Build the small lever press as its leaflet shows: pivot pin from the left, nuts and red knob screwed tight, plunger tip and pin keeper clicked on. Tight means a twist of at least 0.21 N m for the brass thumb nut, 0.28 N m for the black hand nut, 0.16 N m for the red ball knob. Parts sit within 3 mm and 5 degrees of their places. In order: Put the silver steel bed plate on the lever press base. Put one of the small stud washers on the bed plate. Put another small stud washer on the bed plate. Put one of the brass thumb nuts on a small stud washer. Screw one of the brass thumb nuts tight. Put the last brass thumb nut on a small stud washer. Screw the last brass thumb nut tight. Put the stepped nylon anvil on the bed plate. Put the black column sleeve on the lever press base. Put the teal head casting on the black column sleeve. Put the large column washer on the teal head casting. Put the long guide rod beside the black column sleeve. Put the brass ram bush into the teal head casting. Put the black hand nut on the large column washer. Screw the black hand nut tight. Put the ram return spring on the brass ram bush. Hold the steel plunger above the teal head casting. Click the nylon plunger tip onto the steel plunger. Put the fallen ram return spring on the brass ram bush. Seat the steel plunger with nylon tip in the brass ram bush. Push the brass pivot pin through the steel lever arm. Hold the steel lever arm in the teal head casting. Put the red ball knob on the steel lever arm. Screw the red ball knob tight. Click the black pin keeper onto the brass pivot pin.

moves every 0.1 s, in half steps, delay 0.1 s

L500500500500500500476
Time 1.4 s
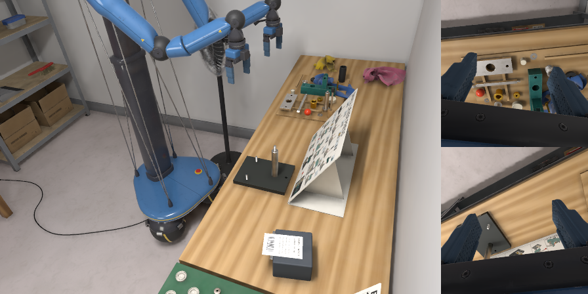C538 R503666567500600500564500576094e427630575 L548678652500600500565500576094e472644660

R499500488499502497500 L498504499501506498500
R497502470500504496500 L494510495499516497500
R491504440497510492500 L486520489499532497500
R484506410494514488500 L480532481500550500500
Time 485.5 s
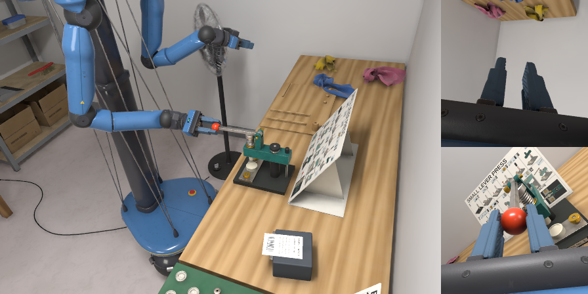C538 R480688513591498459469563429032e356661511 L520657630581543539457500590025e401662628

R500500500604498450500
R500500500606496451500
R500500500606496451500
R500502500597496456500
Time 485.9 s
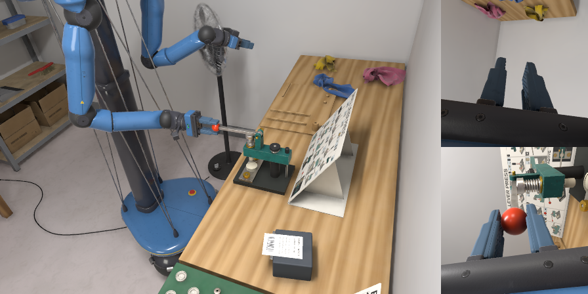C538 R480688513591497459502600499032e356661511 L520657630581543539457500590025e401662628

R500502500560498473500
hold
R500500500504500500500
hold
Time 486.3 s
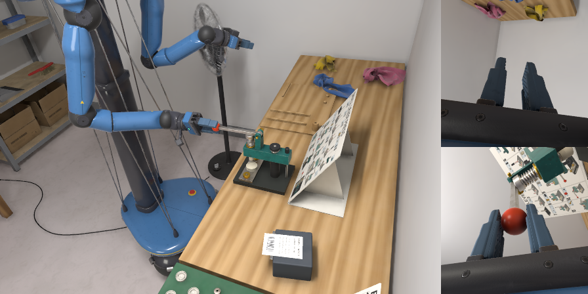C538 R480689513591497459518592534032e356661511 L520657630581543539457500590025e401662628

hold
R500502500520498490500
R500502500543498481500
R500500500548498479500
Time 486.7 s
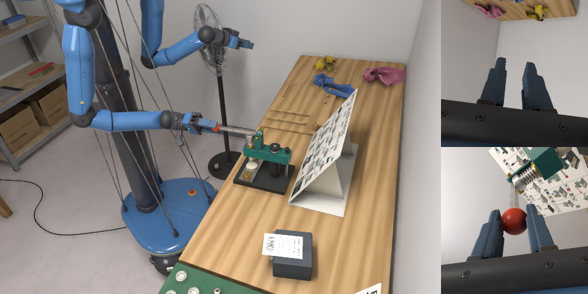C538 R480689513591497459523586545032e356661512 L520657630581543539457500590025e401662628

R500500500549498477500
R500502500551498478500
R500502500548498479500
R500502500537498483500
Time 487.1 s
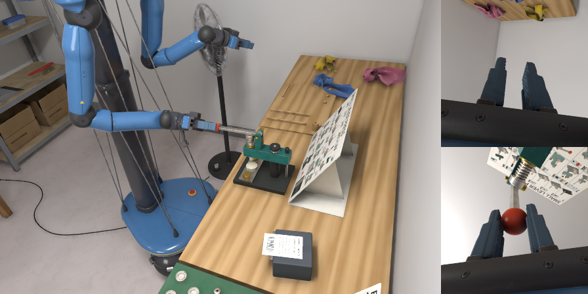C538 R480689513591497459535560572032e356661512 L520657630581543539457500590025e401662628

R500500500497500501500
hold
R500498500
hold
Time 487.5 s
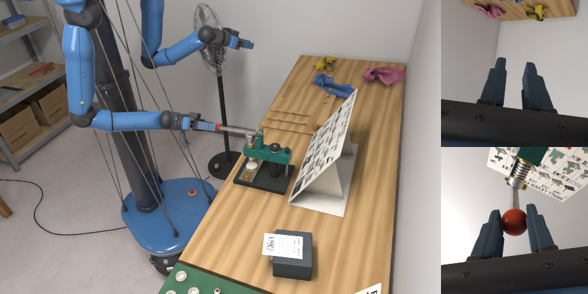C538 R480689513591497459535558574032e356661512 L520657630581543539457500590025e401662628

hold
R500498500518500491500
R500498500537500483500
R500500500544498479500
R500500500547498476500
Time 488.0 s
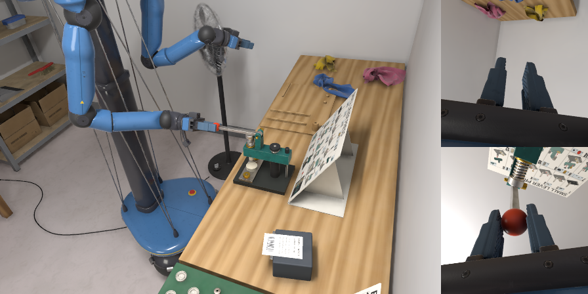C538 R480689513591497459538547580033e356661512 L520657630581543539457500590025e401662628

R500502500549498477500
R500500500550498475500
R500498500550498475500
R500496500546498478500
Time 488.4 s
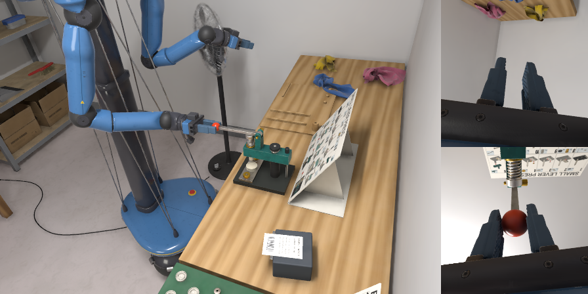C538 R480689513591496459541511590032e357661512 L520657630581543539457500590025e401662628

R500498500528500487500
hold
R500500500508500497500
hold
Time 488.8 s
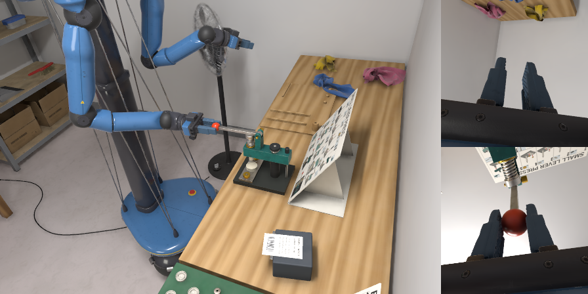C538 R480689513591496459541490591032e357661512 L520657630581543539457500590025e401662628

R500500500506500496510
hold
hold
hold
R497498501
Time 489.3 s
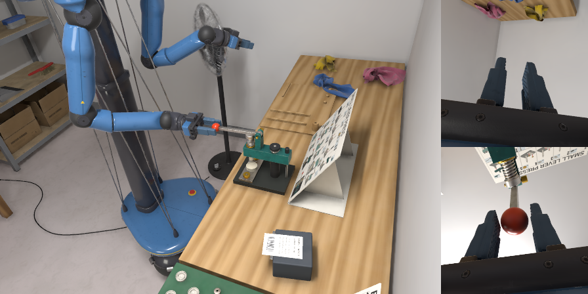C538 R480689513591496459541488591042e357661512 L520657630581543539457500590025e401662628

R488500507
R476500513
R467490522501498503500
R468478529501496507500
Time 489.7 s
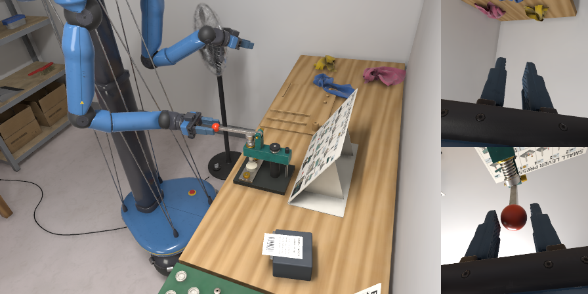C538 R477689514591496459541487590042e356661509 L520657630581543539457500590025e401662628

R496462536500494513500
R533454543501490521500
R566470552503486530500
R589492559503482539500
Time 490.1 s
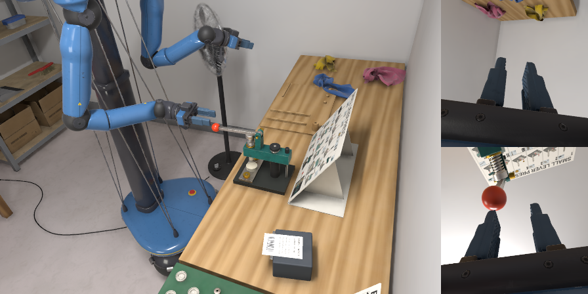C538 R476681522593506463537490592042e355660505 L520657630581543539457500590025e401662628

R599514566501480543500
R601530567501478543500
R599538566502478546500
R598540568504478546500
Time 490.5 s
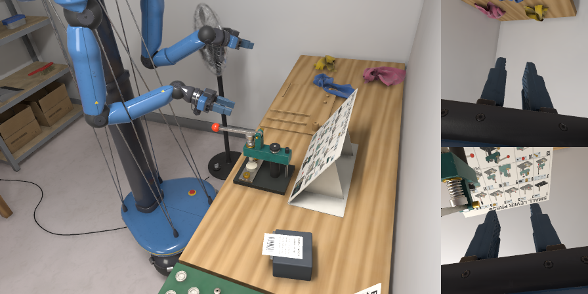C538 R497684536591535477526498597042e372665516 L520657630581543539457500590025e401662628

R597540569503478548500
R597538567503478548500
R595538566504478546500
R591538564504480546500
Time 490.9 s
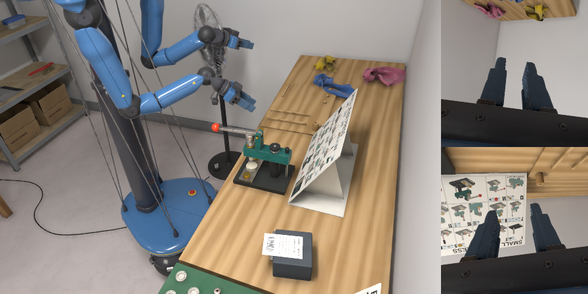C538 R519692551575565491509503600042e401664528 L520657630581543539457500590025e401662628

R581532557502482541500
R571528550502484537500
R556524540503486530500
R540516528502490523500
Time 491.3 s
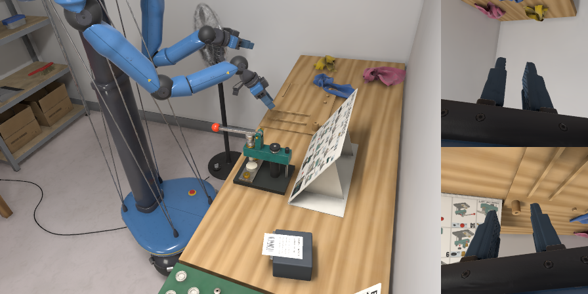C538 R538700565552585501494502600042e432651538 L520657630581543539457500590025e401662628

R522510515500496513500
R506504505
hold
R498500499500500500500
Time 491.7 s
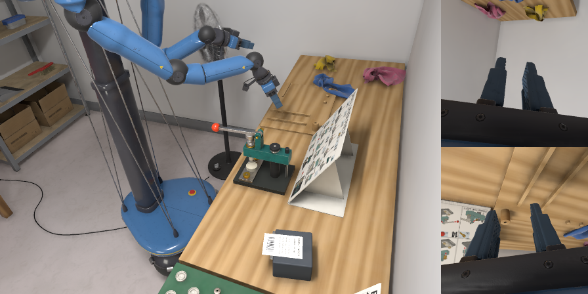C538 R544702569542591504490500599042e444641541 L520657630581543539457500590025e401662628

hold
hold
B502501500
B506502500
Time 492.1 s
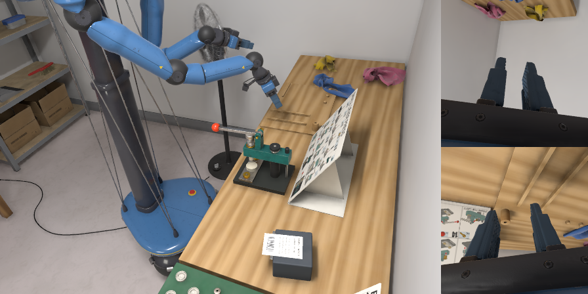C538 R544702569542591504490500599042e444641541 L520657630581543539457500590025e401662628

B512503500
B518505500
B523507500
B527508500
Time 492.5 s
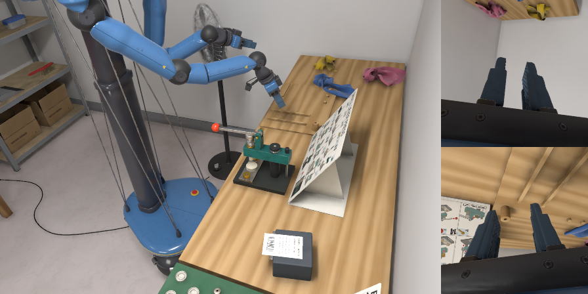C538 R548702568542590504490501599042e449641541 L524657629581543539457500590025e406662627

B531509500
R500500500 B534510500
B535510500
B536510500
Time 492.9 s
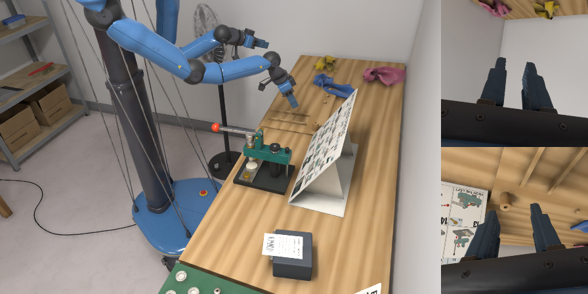C538 R563702566542591504490500599042e462641539 L539657627581543539457500590025e420662626

B537511500
B536511500
B534510500
B531509500
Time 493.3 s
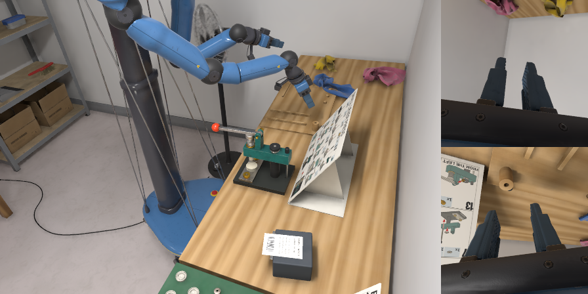C538 R579702564542591504490500599042e479641537 L556657625581543539457500590025e437662623

B527508500
B522506500
B517505500
B512504500
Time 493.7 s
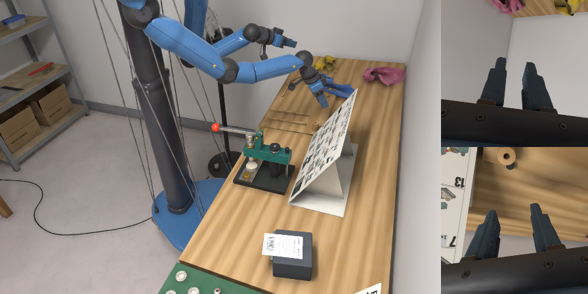C538 R592702562542591504490500599042e492641535 L569658623581543539457500590025e449662621

hold
hold
hold
hold
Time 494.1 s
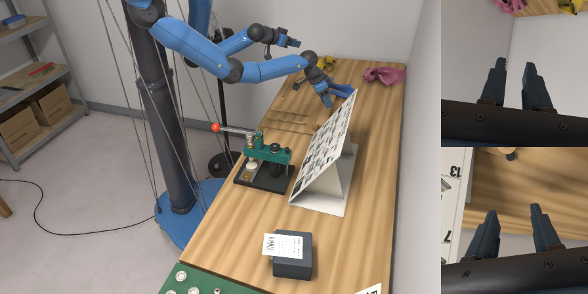C538 R596702562542591504490500599042e495641534 L572658623581543539457500590025e453662621

hold
hold
hold
hold
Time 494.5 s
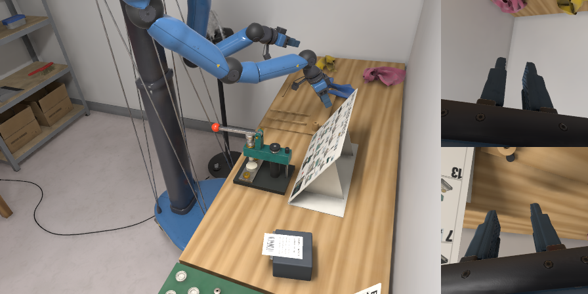C538 R595702562542591504490500599042e495641534 L571657623581543539457500590025e452662621

hold
hold
R498504499 L498504499
R500518500e500518500 L500518500e500518500
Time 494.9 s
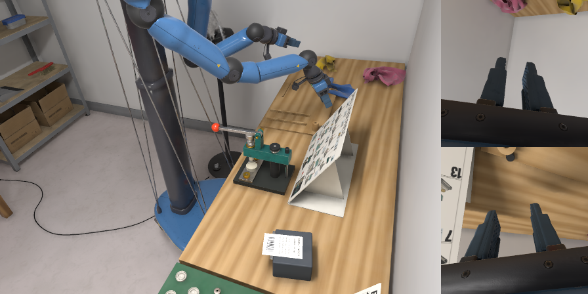C538 R595702562542591504490500599042e495641534 L571657623581543539457500590025e453662621

R500534500e500536500 L502534501e500536500
R500546500e500542500 L502546501e498542499
R502550501e502538501 L500550500e496538503
R500546500e502538501 L498546499e497540501
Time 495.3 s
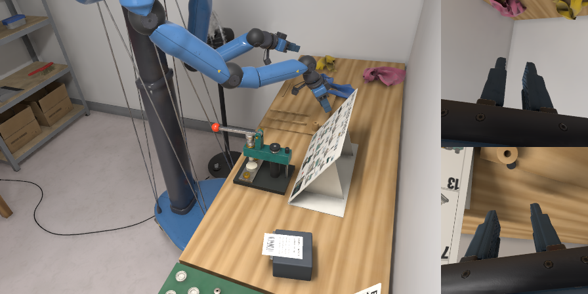C538 R595709562542591504490500599042e495647534 L572664623581543539457500590025e452668621

R500536500e500540500 L498536499e500540500
R498536499e500540500 L500536500e500540500
R498536499e498540499 L500536500e503540499
R500526500e498540499 L500524500e505542498
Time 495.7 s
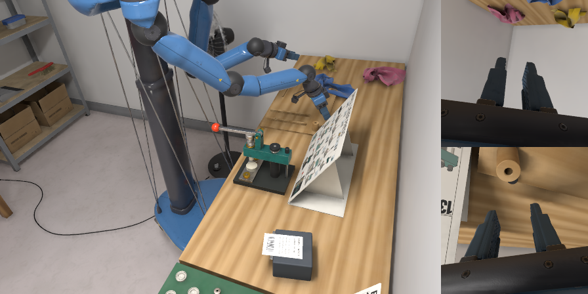C538 R595719562542591504490500599042e495656535 L571674623581543539457500590025e452676621

hold
hold
hold
hold
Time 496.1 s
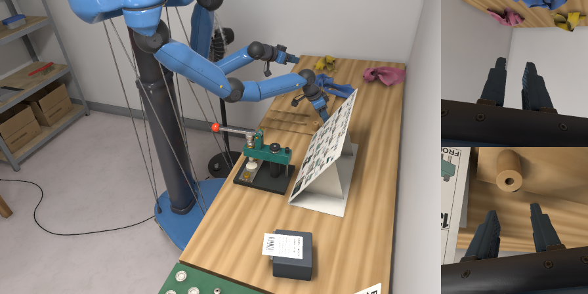C538 R595722562542591504490500599042e495661534 L572677623581543539457500590025e453682621

hold
R499514502500500500488
R498528504
R496540503
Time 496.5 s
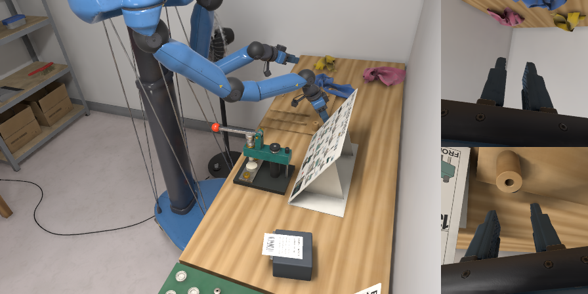C538 R595723562542591504490500599042e495661535 L571677623581543539457500590025e453682621

R496544503
R496536503
R499520502
R500508500
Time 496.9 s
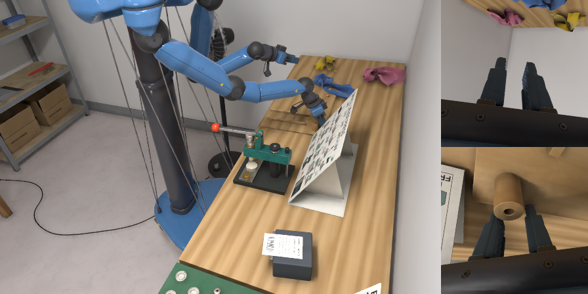C538 R594732563542591504490501599030e496660535 L571677623581543539457500590025e453682621

R500502500
hold
hold
R500490500
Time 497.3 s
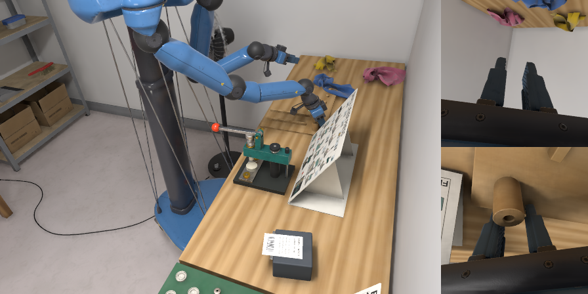C538 R594733563542591504490500599030e497659536 L571677623581543539457500590025e453682621

R500476500
R500464500
R500456500
R500460500
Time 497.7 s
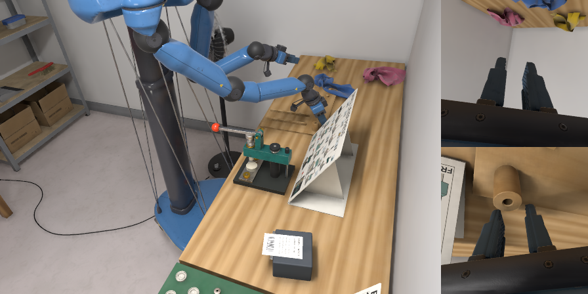C538 R595727563542591504490500599030e495660535 L571677623581543539457500590025e453682621

R498472499
R500486500
hold
hold
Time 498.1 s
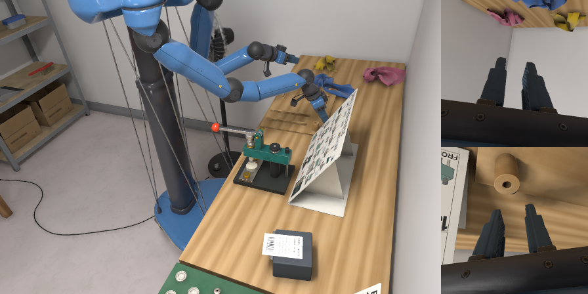C538 R594722563542591504490500599030e494662535 L571677623581543539457500590025e453682621

hold
R500512500
R502528501
R503540499
R501544498500498500500
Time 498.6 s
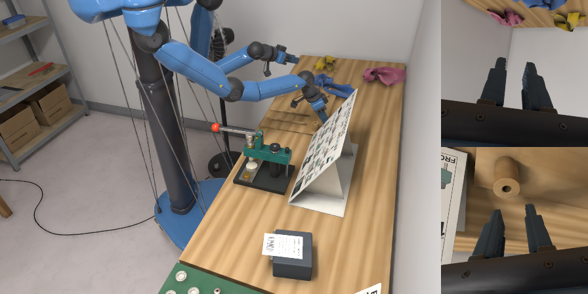C538 R595725563542591504490500599030e495661535 L571677623581543539457500590025e453682621

R500534500
R500520500
R500510500
hold
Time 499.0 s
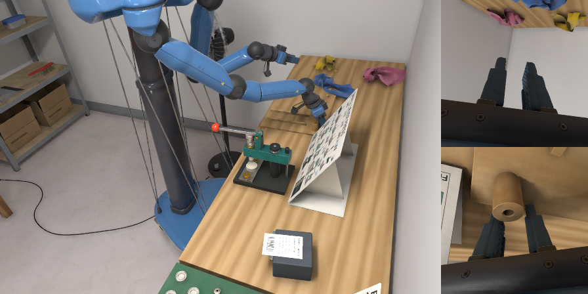C538 R595733563542591504489500599030e497659536 L571677623581543539457500590025e453682621

hold
R500488500
R498476499
R500464500
